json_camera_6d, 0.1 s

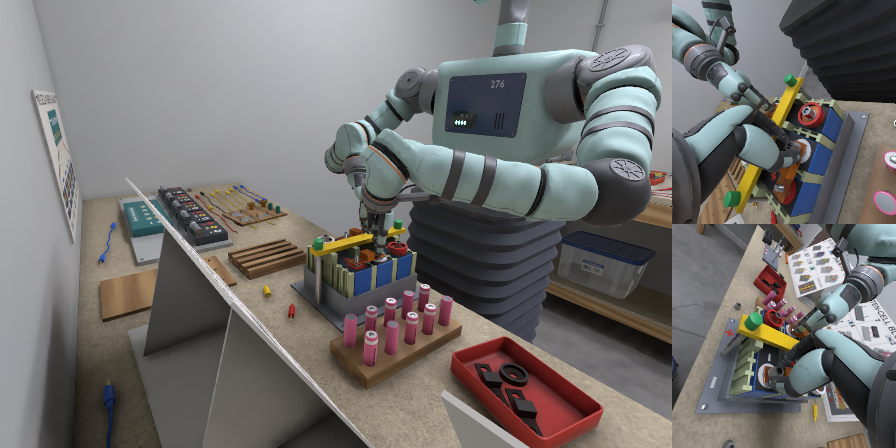R 64 2 745, -2 94 35, 10 35 -93, 7, tips 12 26 104, 13 52 106, 5 38 52. L 79 42 635, -1 94 33, 10 33 -94, 6, tips 14 -27 104, 13 -53 105, 6 -37 53. Base. Camera 378, 2 -94 -34
{"right": {"position": [0.064, 0.002, 0.745], "rotation": [0.995, -0.017, 0.102, 0.101, 0.354, -0.930], "gripper": 0.007, "thumb": [0.012, 0.026, 0.104], "index": [0.013, 0.052, 0.106], "middle": [0.005, 0.038, 0.052]}, "left": {"position": [0.079, 0.042, 0.635], "rotation": [0.995, -0.024, 0.101, 0.103, 0.333, -0.937], "gripper": 0.006, "thumb": [0.014, -0.027, 0.104], "index": [0.013, -0.053, 0.105], "middle": [0.006, -0.037, 0.053]}, "base": [0.000, 0.000, 0.000]}

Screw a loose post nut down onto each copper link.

{"right": {"position": [0.065, 0.002, 0.744], "rotation": [0.831, -0.180, 0.527, 0.557, 0.296, -0.776], "gripper": 0.011, "thumb": [0.012, 0.023, 0.104], "index": [0.013, 0.054, 0.106], "middle": [0.005, 0.038, 0.052]}, "left": {"position": [0.080, 0.043, 0.635], "rotation": [0.830, -0.175, 0.530, 0.558, 0.289, -0.778], "gripper": 0.008, "thumb": [0.014, -0.026, 0.104], "index": [0.013, -0.055, 0.105], "middle": [0.006, -0.037, 0.053]}, "base": [0.000, 0.000, 0.000]}
